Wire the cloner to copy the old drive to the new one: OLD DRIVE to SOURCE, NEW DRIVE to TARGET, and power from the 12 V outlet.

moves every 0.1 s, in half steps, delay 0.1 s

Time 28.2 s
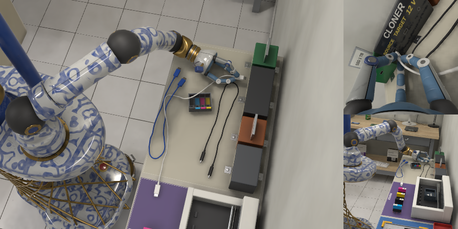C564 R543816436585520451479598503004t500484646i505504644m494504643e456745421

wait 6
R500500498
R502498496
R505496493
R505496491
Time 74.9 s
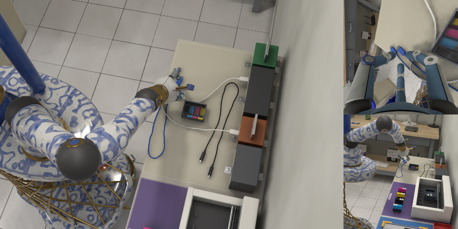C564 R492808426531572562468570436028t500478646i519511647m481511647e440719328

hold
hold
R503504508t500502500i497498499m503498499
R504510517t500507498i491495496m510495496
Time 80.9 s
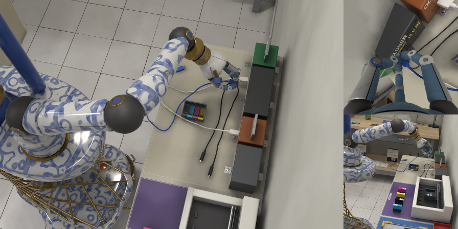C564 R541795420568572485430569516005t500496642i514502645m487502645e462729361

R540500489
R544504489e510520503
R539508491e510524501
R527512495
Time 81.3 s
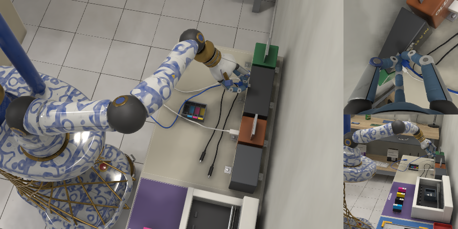C564 R549796418567572485430569516005t500496642i514502645m487502645e464732361

R512512497
R504510499
R500508498
R500508500
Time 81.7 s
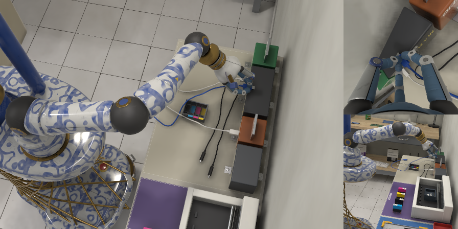C564 R551798417568572485430569516005t500496642i514502645m487502645e465735362

R500512500t500504498i485495492m515495492
R500514500500500500500t500502500i495499498m505499498
R500514500498498498500t500500501i500501500m500501500
R502516498498498498500t500499500i501501500m499501500
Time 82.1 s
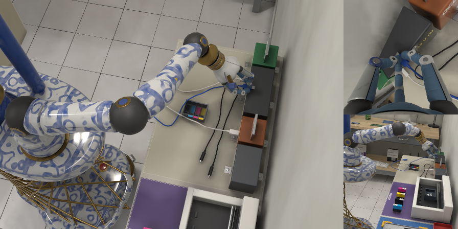C564 R551798417569571485431571516006t500494643i514501645m487501645e465735362

R502518498498500498500t500499499i501502500m499502500
R498520500t500498499i502503500m498503500
R496520501500500500500t500494501i504507501m495507501
R494520501500500500500t500490503i506508502m493509502
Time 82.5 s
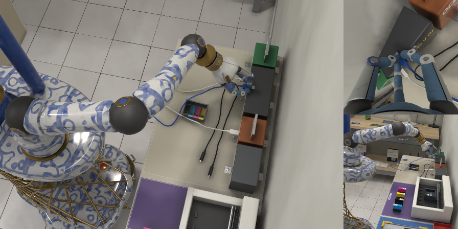C564 R551799418571569484433573515011t500491642i516499644m486498644e465735362

R494520501500500500500t500489504i507511503m492511504
R496518500500500500500t500488504i508514505m491513505
R500514498t500491503i508517506m492513505
Ri503513504m500507501
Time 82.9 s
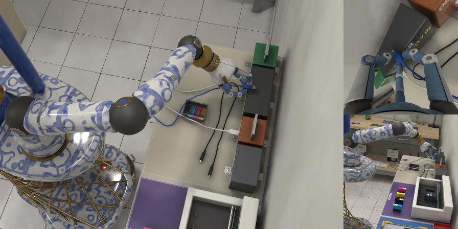C564 R549801418572568484434574514028t500477646i520506645m479508647e465735362

Rt500507498i491499497m510497497
Rt500510497i489495496
hold
hold
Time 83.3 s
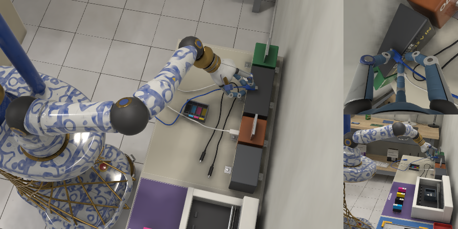C564 R550801418572568484434574515023t500476647i514509644m486508645e465735362

hold
R498510500499500496500i500499500
R498512500497500492500t500501500i503501503m498501503
R498512500499500494500i501500503m500500503
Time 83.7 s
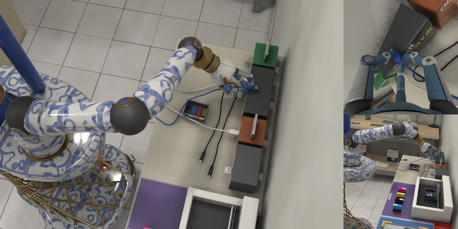C564 R550801418574565484436576514020t500476647i512508644m488507644e465735362

R500510500t500502499
Ri497498501m504498500
Ri496497501
Rt500510497i494496497m508495496
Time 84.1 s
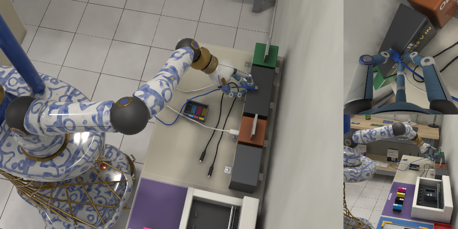C564 R549802418575564484438577514022t500473648i513508647m488507647e465735362

Ri495496496m506496496
hold
Rt500509497
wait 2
R500502500499500496500
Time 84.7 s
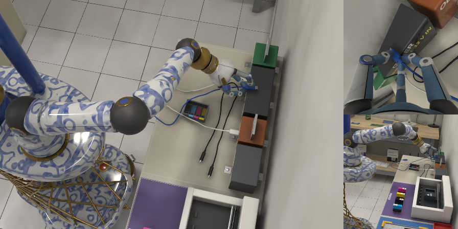C564 R550801418575564484438577514014t500474647i508506644m493505644e465735362

R496496500497500490500
R486484502496500481500e498494500
R471476505495500475500i498498499m503497498e496488501
R454486511493500471500i497497498m505496497e499492510
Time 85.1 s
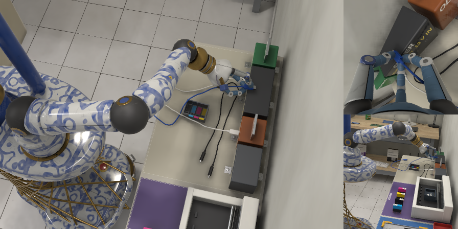C564 R549800418580558483444582512010t500479646i508506644m493505644e465734362

R444506513493500471500t500504499i495497498m506496497e506506521
R448534512493500471500t500505498i494496497m507497496e515528528
R463552508493500471500t500507498i493496497m506496497
R481562504493500473500t500508497i492496496m507496496e520548549
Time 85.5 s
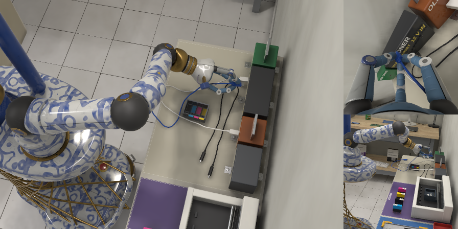C564 R539800420590539480462592508007t500481645i508504644m495503643e466735365

R498560500495500477500t500509496i491495495m508495495e514536550
R510546497498500486500t500510496i490495494m510494494e507516545
R519530494i489494494m511494494e502504536
R517514496t500511495i488494493m512493493e499494524
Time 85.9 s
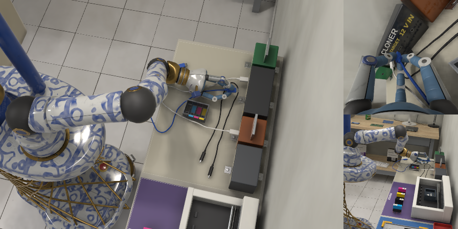C564 R538812420595523480477597505005t500482645i507504644m495503643e469743375

R510506497t500512494i487493492m513492492e498492516
Rt500514494i486492491m514492491
R502500498t500514493i485492490m515491490
Rt500515493i484491489m516491489
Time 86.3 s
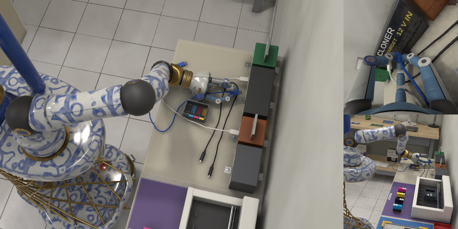C564 R540814420595523479478597505004t500482645i507503644m496503644e468742378

Rt500516492i483490488m517490488
Rt500517491i482490487m518490487
Ri481490486m518489486
hold
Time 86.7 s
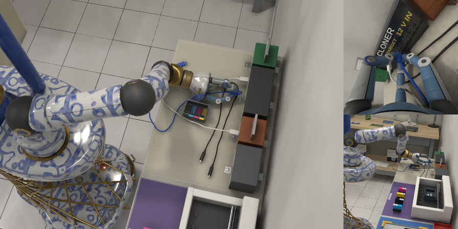C564 R540814420595523479477597505004t500483646i507503644m496503644e468741378

hold
Ri481490487
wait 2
R502498500498506500500t500522487i476487480m523486480
R506498499496512500500t500523486i475486479m524486479
R510500501494518501500t500524486i474486478m525486478
